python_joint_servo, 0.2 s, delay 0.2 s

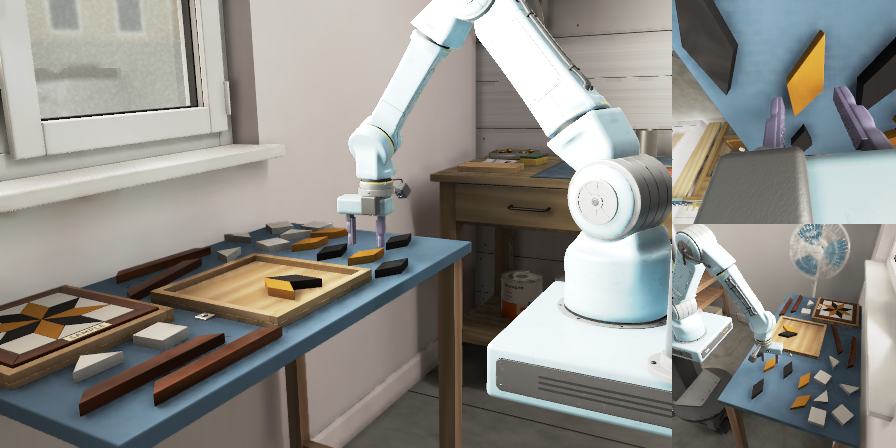R joints 21 35 14 114 -25 38 -104, 518 -79 823, 1 0 -100, 99 13 1, 49. Torso joints 442. Camera -136 1040 1146, 54 -81 -22, -84 -55 -4
arm.servo_j([0.361, 0.605, 0.250, 1.987, -0.428, 0.666, -1.808])
arm.gripper.move(0.049)
torso.move(0.442)

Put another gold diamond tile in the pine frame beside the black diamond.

arm.servo_j([0.350, 0.644, 0.237, 1.987, -0.433, 0.621, -1.782])
arm.gripper.move(0.036)
